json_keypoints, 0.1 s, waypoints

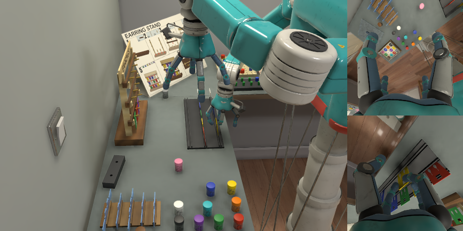R 317 -239 64, 10 -1 -99, 98 -14 10, 72, tips 0 -58 123, 1 0 118, 0 28 123, -30 0 123. L 457 120 428, 0 0 -100, 1 -100 0, 126, tips 0 73 123, 73 0 123, 0 -73 123, -73 0 123. Base. Camera 559 861 812, -5 -84 -54, -100 8 -3
{"right": {"points": [304.7, -237.0, 183.8, 271.2, -231.9, 59.8, 361.9, -245.3, 69.0], "thumb": [0.0, -57.6, 123.4], "index": [1.1, 0.0, 118.5], "middle": [0.0, 28.0, 123.0], "ring": [-29.9, 0.0, 123.0]}, "left": {"points": [456.7, 120.0, 548.0, 457.6, 46.9, 428.1, 455.4, 193.0, 428.0], "thumb": [0.0, 72.7, 123.1], "index": [72.8, 0.0, 123.1], "middle": [0.0, -72.8, 123.1], "ring": [-72.8, 0.0, 123.1]}, "base": [0.0, 0.0, 0.000]}

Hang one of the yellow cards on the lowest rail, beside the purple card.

{"right": {"points": [301.2, -237.1, 183.8, 270.8, -232.0, 59.0, 361.3, -245.4, 70.4], "thumb": [0.0, -57.4, 123.1], "index": [1.2, 0.0, 118.5], "middle": [0.0, 25.0, 123.5], "ring": [-30.0, 0.0, 123.0]}, "left": {"points": [457.1, 119.9, 548.2, 457.0, 46.8, 428.3, 456.9, 192.9, 428.2]}, "base": [0.1, -0.1, 0.001]}
